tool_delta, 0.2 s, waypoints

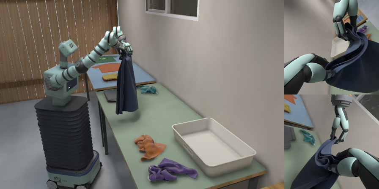R -164 422 1719, 4 100 5, 65 -7 76, 0, tips 15 52 100, 18 65 105, 3 63 106. L -128 423 1853, 5 100 -4, -78 6 63, 0, tips 14 -53 100, 18 -65 105, 4 -65 105. Base. Camera 939, -1 38 92, 100 3 0

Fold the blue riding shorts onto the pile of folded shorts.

R500500499500500500500t502518489i500481496m501490496 L500500500t503483489i499520495m500510497 B500500500
